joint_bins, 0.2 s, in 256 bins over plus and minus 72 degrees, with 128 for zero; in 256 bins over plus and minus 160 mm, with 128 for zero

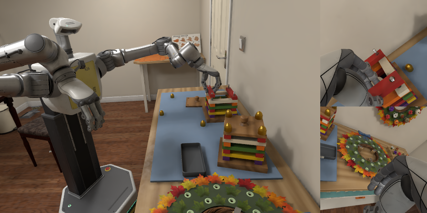R joints 94 95 -71 114 -96 76 -127, 544 -342 260, 0 0 -100, 98 -17 0, 30, tips 15 28 134, 25 73 135, 7 74 135, -11 74 132. L joints 84 62 -77 102 60 -80 85, 746 275 164, 0 0 -100, -92 -40 0, 19, tips 16 -33 134, 25 -68 135, 6 -68 135, -12 -68 131. Torso joints 650. Base. Camera 1020 -729 558, -46 78 -42, 88 47 -8

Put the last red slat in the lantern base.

128 128 128 128 128 128 128 74 128 128 128 128 128 128 128 128 128 128 128 128 126 128 128 128 126 129 129 9 128 128 128 128 128 128 128 128 128 128 128 128 128 128 128 128
